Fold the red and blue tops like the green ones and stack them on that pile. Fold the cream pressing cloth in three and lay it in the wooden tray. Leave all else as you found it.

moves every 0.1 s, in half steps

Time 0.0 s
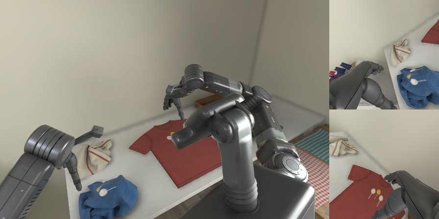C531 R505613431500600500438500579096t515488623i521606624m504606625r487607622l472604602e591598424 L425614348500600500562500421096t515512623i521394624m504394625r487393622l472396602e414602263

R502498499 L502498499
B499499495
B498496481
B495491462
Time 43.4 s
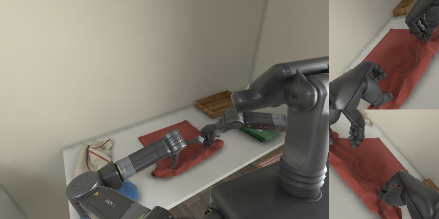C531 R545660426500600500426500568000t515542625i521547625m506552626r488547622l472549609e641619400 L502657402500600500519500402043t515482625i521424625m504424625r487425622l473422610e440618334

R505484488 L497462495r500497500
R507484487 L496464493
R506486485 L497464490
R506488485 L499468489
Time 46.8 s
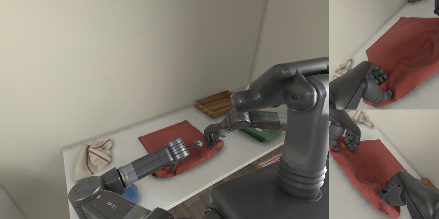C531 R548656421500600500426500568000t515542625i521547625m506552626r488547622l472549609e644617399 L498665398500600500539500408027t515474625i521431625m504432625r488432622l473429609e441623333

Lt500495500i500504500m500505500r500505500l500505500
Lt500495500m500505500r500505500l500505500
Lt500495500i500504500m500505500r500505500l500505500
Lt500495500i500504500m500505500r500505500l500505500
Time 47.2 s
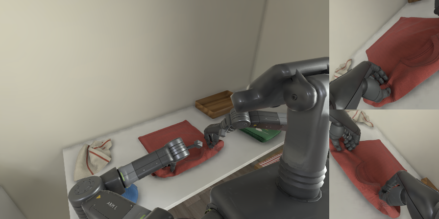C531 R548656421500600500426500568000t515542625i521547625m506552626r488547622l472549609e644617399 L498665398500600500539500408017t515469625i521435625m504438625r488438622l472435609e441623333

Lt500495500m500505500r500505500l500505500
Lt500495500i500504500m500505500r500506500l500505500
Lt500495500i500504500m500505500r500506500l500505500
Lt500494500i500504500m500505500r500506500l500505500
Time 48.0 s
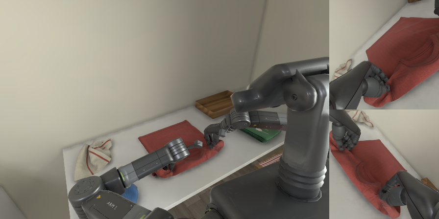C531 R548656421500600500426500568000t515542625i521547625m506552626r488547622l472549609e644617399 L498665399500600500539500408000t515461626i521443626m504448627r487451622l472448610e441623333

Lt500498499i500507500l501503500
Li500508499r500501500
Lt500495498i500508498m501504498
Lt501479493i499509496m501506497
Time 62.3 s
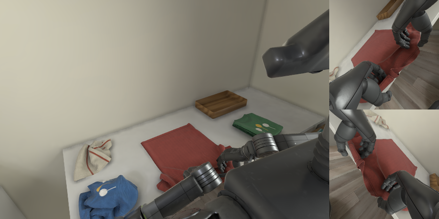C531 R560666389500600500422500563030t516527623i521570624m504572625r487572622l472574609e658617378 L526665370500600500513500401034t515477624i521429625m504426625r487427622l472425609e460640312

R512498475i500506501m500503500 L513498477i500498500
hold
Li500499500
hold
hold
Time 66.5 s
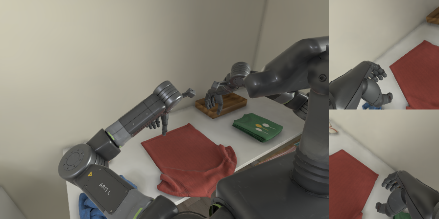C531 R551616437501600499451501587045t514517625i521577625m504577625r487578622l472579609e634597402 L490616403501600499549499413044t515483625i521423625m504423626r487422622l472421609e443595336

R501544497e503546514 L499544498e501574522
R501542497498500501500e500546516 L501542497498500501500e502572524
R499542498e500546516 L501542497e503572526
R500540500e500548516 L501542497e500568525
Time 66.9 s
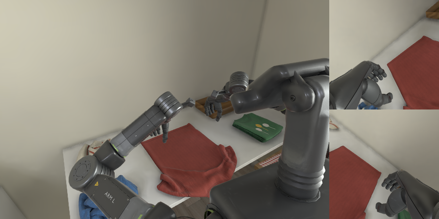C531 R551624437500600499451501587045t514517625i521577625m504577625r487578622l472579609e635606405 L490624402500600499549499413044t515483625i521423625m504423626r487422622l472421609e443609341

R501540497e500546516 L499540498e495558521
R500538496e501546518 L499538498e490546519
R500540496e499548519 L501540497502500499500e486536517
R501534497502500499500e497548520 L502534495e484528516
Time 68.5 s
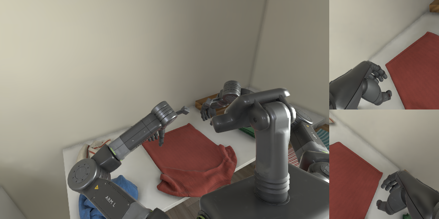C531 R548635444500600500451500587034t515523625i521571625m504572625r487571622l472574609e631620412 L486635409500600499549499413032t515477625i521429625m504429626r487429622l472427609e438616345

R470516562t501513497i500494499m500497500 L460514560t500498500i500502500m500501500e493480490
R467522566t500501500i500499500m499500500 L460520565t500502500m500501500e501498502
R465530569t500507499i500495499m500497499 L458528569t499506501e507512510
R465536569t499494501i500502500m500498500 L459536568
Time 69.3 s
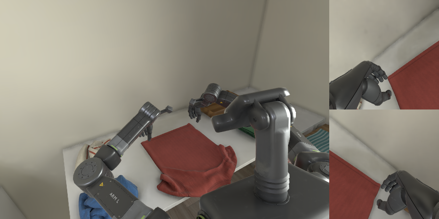C531 R534650470500600499451501587030t515525624i521569625m504569625r487570622l472572609e615624415 L470650435500600500549499413030t515476624i521431625m504430625r487430622l472428609e440618347

R479548537 L480548534
R484546529 L485546526
R489546522 L488546520
R491548516 L492546515
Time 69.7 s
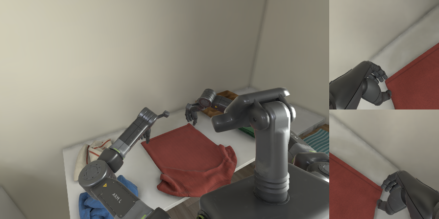C531 R531659476500600500451500587030t515524624i521569625m504569625r487570622l472572609e610627415 L467659440500600500549500413030t515476624i521431625m504430625r487430622l472428609e442623349

R492548514 L493546513
R494536510 L495538507
R499520503
L499504498
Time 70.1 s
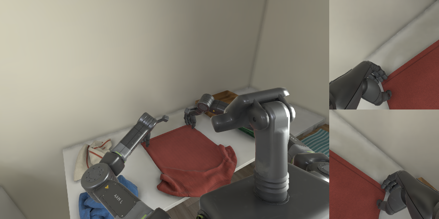C531 R530666478500600500451500587030t515524624i521569625m504569625r487570622l472572609e608630415 L466666442500600500549500413030t515476624i521431625m504430625r487430622l472428609e443627349

L501498497
hold
hold
R499500498 L502500499
R499502498 L501502497
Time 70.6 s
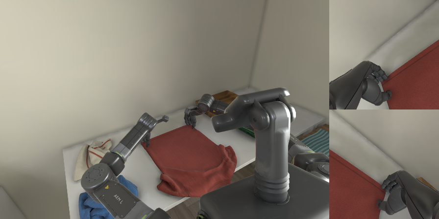C531 R530666478500600500451500587030t515524624i521569625m504569625r487570622l472572609e609630415 L466666442500600500549500413030t515476624i521431625m504430625r487430622l472428609e443627349

R501504497 L501504497
R501506497i500500501 L501504497
hold
L500504500m500501500
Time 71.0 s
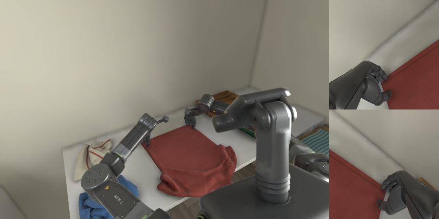C531 R530666478500600500451500587030t515524624i521569626m504569625r487570622l472572609e609630415 L466666442500600501549500413030t515476624i521431625m504430625r487430622l472428609e443627349

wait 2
L501504497i500499500
hold
Lm500499500
Rt500505500i500494500m500495500r500494500l500495500 Lt500495500i500504500m500504500r500506500l501505500
hold
Rt500505500i500494500m500495500r500494500l500495500 Lr500506500l500505500
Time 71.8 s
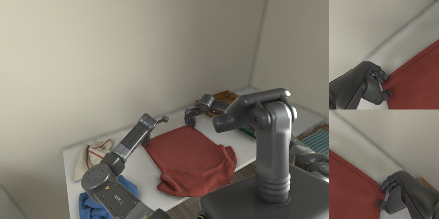C531 R530666478500600501451499587024t515527624i521565626m504565625r487566622l472568609e608631415 L466666442500600501549500413024t515473624i521434625m504434625r487434622l473432609e443628349

Rt500505500i500494500m500495500r500494500l500494500 Lt500496500i500504500m500504500r500506500l500505500
Ri500494500m500495500r500494500l500494500 Lt500496500i500504500m500504500r500506500l500505500
R502504499t500505500i500494500m500495500r500494499l501494500 Lt500496500i500504500m500504500r500506500l500505500
Rt500505500i500494500m500495500r500494499l501494500 Lt500496500i500504500m500504500r500506500l500505500
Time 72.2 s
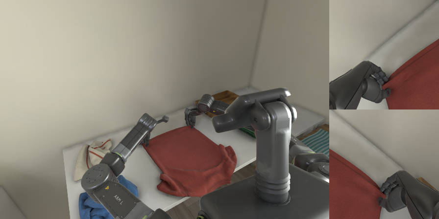C531 R530666478500600500451499587013t515531625i521558626m504559625r487559622l472562610e608631415 L466666442500600501549500413015t515469624i521438625m504439625r487441622l472438609e443628349

Rt500505500i500494500m500495500r500494500l500494500 Lt500495500i500504500m500504500r500506500l500505500
Rt500506500i500493500m500495500l500494500 Lt500495500i500504501m500504501r500506499l500505500
R503506496t500506500i500493499m500495500r500495500l500494500 Lt500495500i500504501m500504501r500506499l500505500
Rt500508499i500492498m500495500r500494500l500494500 Lt500495500i500505500m500504500r500506500l500505500
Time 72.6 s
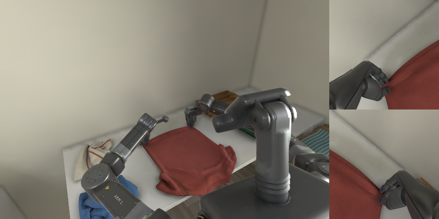C531 R530666478500600500451500587004t515534625i521553626m504554626r487553622l472554610e608630415 L466666442500600501549500413006t515465625i521443626m504444625r487448621l472444609e443627349

Rt500505499m500494500r500494500l500495500 L501504497t500494500i500507500m500505500l500505500
R502506499t501503499m500494500 Lt500494500i500507499m500505500l500505500
Rt502517495i499492497m501496498 Lt500493500i500507499m500505500
Rt504531487i498485493m501494495 Lt500495499i500506498m500506499
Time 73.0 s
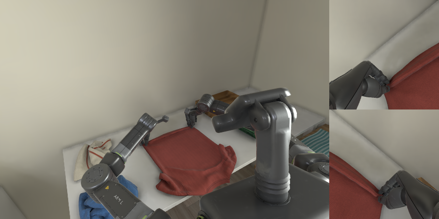C531 R530666478500600500451500587000t514534626i522550626m504550626r487547622l472549610e608630415 L466666442500600501549500413000t515463626i521447626m504447626r487452622l472450609e443627349

Rt506543478i497478489m501491493 Lt501490497m500503499l501501500
R502504499t506541479 Lt502475490i498513495m500507496
Lt505461482i497519492m501510495
Lt506456478i497522490m501511494
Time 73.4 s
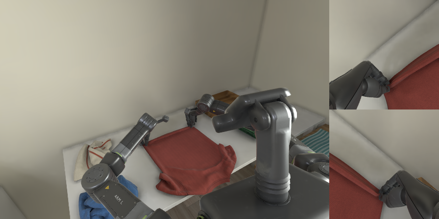C531 R530666478500600500451500587000t515540625i521552626m503550625r487547622l472549610e608630415 L466666442500600500549500413000t514463626i522449626m504449626r487453622l473451609e443627349

L501504497t506457478
R502506499 Lt505456478m501511494
hold
hold
hold
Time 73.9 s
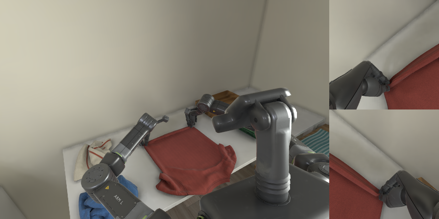C531 R530666478500600500451500587000t515540625i521552626m503550625r487547622l472549610e608630415 L466666442500600500549500413000t515462626i522449626m502450625r487453622l473451609e443627349

R499500503 L496498502t505457478
R497496506 L495494507
R495494512499498498500 L491492512
R494492515 L492490514500502500500
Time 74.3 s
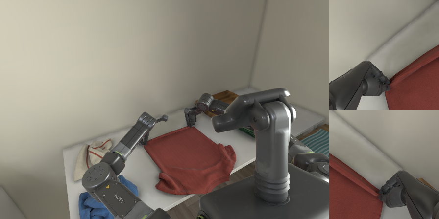C531 R529666479500600500451501587000t515540625i521552626m503550625r487547622l472549610e607630415 L465666443500600500549500413000t515460626i522448626m502452624r487453622l473451609e443627350

R493492517500500500500 L488490516
R489494517 L487492518
R489496522 L486496521
R487498523 L487498523
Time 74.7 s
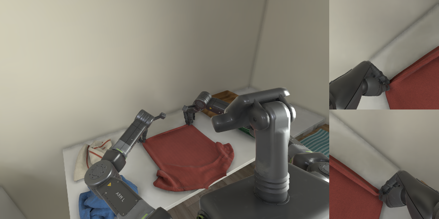C531 R527665483500600499451501587000t515540625i521552626m503550625r487547622l472549610e602628415 L463665447500600500548500412000t515460626i522447626m502452624r487453622l473451609e445626352

R487498523 L487500523
R487500518 L488500520
R491500516 L491500516
R493500513 L494498515
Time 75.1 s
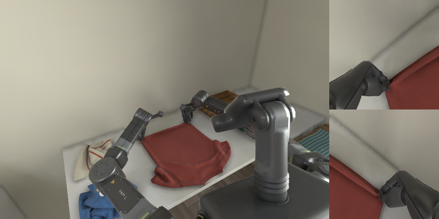C531 R525665488501600499451501587000t515540625i521552626m503550625r487547622l472549610e596626415 L460665452500600500548499412000t515460626i522447626m502452624r487453622l473451609e448626354

R495498507 L496498509
R498498501
hold
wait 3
R504500498
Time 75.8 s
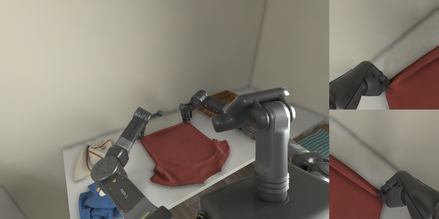C531 R524665489500600500451501587000t515540625i521552626m503550625r487547622l472549610e594626414 L460665453500600500548500412000t515460626i522447626m502452624r487453622l473451609e449626355

L501498497
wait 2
Rt504533483i498480490m501493496r500502500l500502500
Rt502514493i499495497m501505499r500508500l498509501
Rt500490499i500513499m500518501r500517501l499520501
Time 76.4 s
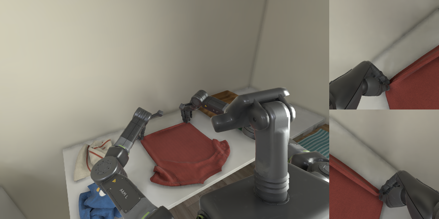C531 R524665489500600500451501587000t515541624i521553626m503551625r487549622l472552610e594626414 L460665453500600500548500412000t515460626i522447626m502452624r487453622l473451609e449626355

Rt500480500i500518499m501521501r499525501l500518500
Rt500477501i500519499m501518501r500518500l501513499
Rt500486501i500512500m501508500r501508499l502506499
Rt500496500i500503500m500502500r501502499l501505499
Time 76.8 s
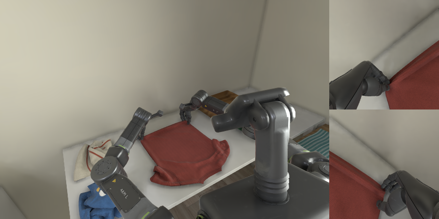C531 R524666489500600500451501587037t515521624i521573625m504573625r487572622l472571610e594626414 L460665453500600500548500412000t515460626i522447626m502452624r487453622l473451609e449626355

Rt500501500
hold
Rl500501500 Li496525488
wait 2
R503486496
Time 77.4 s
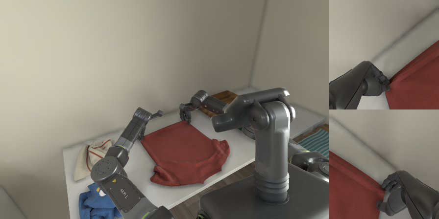C531 R524666489500600500451501587036t515522624i521572625m504572625r488572622l472574609e594626414 L460665453500600500548500412000t515460626i522447626m502452624r487453622l473451609e449626355

R503466496
R502450495
R502444495501500502500
R502450492501498502500
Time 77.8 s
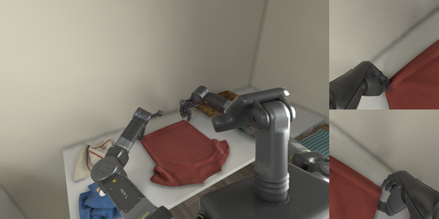C531 R524658489500600500451500587036t515522624i521572625m504572625r488572622l472574609e594622415 L460665453500600500548500412000t515460626i522447626m502452624r487453622l473451609e449626355

R505456488500494500500
R504460478500492500500
R505460463500488500500
R506460444500486500500
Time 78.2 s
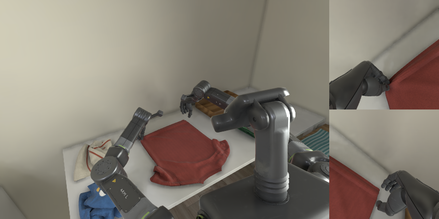C531 R525651486500600500448500585036t515522624i521572625m504572625r488572622l472574609e598620415 L460665453500600500548500412000t515460626i522447626m502452624r487453622l473451609e449626355

R508462427500486500500
R507462412500484500500e549510503
R506466399500484500500
R504470391500482500500
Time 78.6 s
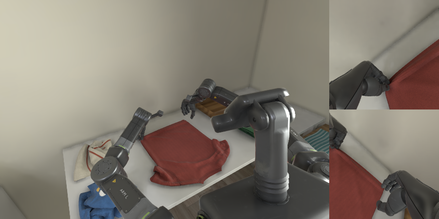C531 R526643469500600501438499579036t515522624i521572625m504572625r488572622l472574609e608621416 L460665453500600500548500412000t515460626i522447626m502452624r487453622l473451609e449626355

R503474384497482499500
R501478388497482499500
R497484394497482499500
R492488402500484500500
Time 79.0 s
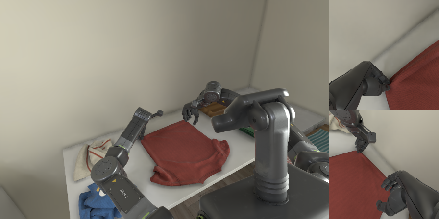C531 R526639448500600501429499571036t515522624i521572625m504572625r488572622l472574609e615621416 L460665453500600500548500412000t515460626i522447626m502452624r487453622l473451609e449626355

R492492406498484501500
R489492408497486499500
R489492413497486499500
R486492416500486500500
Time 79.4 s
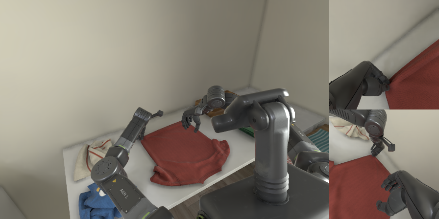C531 R524638431500600500423500564036t515522624i521572625m504572625r488572622l472574609e616621415 L460665453500600500548500412000t515460626i522447626m502452624r487453622l473451609e449626355

R487494421500488500500
R487494425500488500500
R487496430500490500500
R489496438500490500500
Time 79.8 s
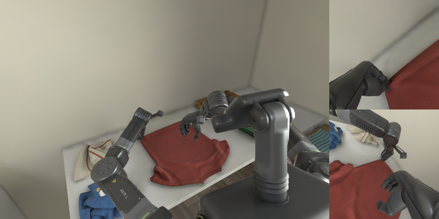C531 R522637416500600501418499557036t515522624i521572625m504572625r488572622l472574609e614620416 L460665453500600500548500412000t515460626i522447626m502452624r487453622l473451609e449626355

R489496442499490498500
R488496445497492499500e475506500
R488498448500492500500
R490498460500494500500
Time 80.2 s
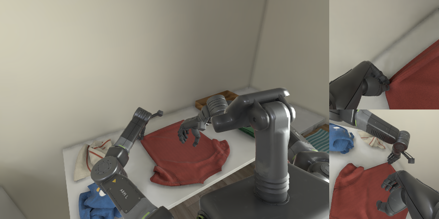C531 R520637407500600500415500553036t515522624i521572625m504572625r488572622l472574609e609620416 L460665453500600500548500412000t515460626i522447626m502452624r487453622l473451609e449626355

R495498478
hold
hold
hold
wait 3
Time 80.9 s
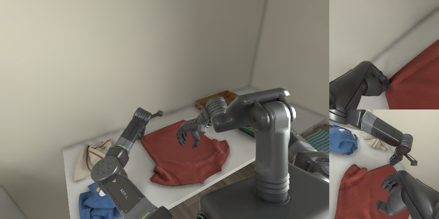C531 R519637403500600500414500551036t515522624i521572625m504572625r488572622l472574609e608620416 L460665453500600500548500412000t515460626i522447626m502452624r487453622l473451609e449626355

R500496500
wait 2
R502498499
hold
R498498496t500502500i500498500m500497500r500498500l500498500
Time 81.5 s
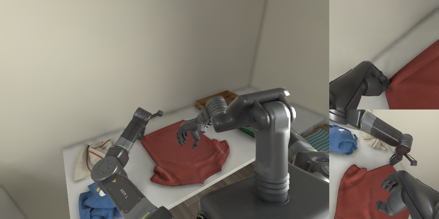C531 R519637403500600500414500551036t515522624i521572625m504572625r488572622l472574609e608620416 L460665453500600500548500412000t515460626i522447626m502452624r487453622l473451609e449626355

R482500487t500504500m500498500
R465500478t501515497i500493499m500496499r500498500l500498500
R450502470t500502500i500499500m500499500
R446504468t501511498i500494499m500496499
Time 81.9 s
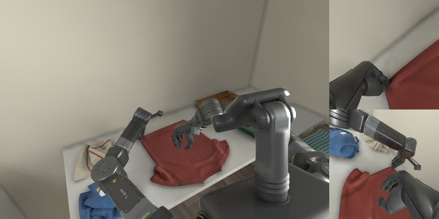C531 R511637399500600500414500551023t515530623i521568625m504569625r488570622l472572609e601619416 L460665453500600500548500412000t515460626i522447626m502452624r487453622l473451609e449626355

R440510464t499493502i500502501m500501501
R439514463m500501500
R436518462
R437524464t500497500
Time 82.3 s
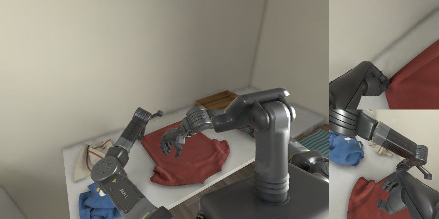C531 R499641392501600500414501551029t514525625i521569626m504569625r488570622l472572609e588618414 L460665453500600500548500412000t515460626i522447626m502452624r487453622l473451609e449626355

R441530466
R449536469
R459536475
R469538480
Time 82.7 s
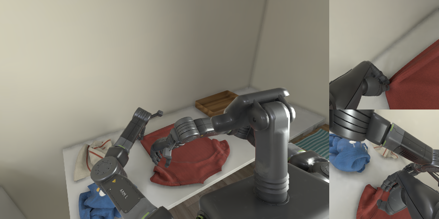C531 R489648387501600500414501551030t515525624i521569626m504569625r488570622l472572609e578620411 L459665453500600500548500412000t515460626i522447626m502452624r487453622l473451609e449626355

R478544485e482534492
R483548486
R488552491
R490550494
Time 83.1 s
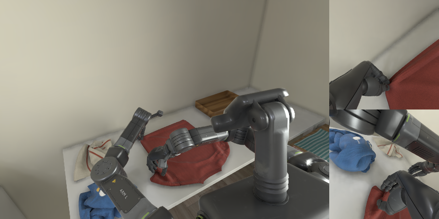C531 R485658385501600500414500551030t515525624i521569626m504569625r488570622l472572609e575626409 L459665453500600500548500412000t515460626i522447626m502452624r487453622l473451609e449626355

R495550496
R499544498
R501528497
hold
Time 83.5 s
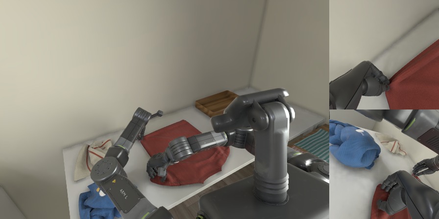C531 R485665385501600500414500551030t515525624i521569626m504569625r488570622l472572609e575631408 L459665453500600500548500412000t515460626i522447626m502452624r487453622l473451609e449626355

hold
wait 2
R503500501
R503502501
R502504499
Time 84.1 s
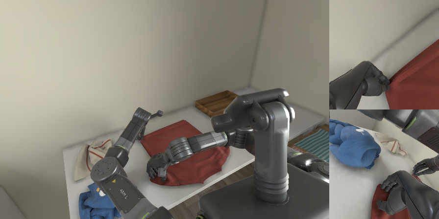C531 R485666385500600500414500551030t515525624i521569626m504569625r488570622l472572609e575631408 L459665453500600500548500412000t515460626i522447626m502452624r487453622l473451609e449626355

R502504499
R502504499
R504506498
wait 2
Rt500505500i500494500m500496500r500495500l500495500
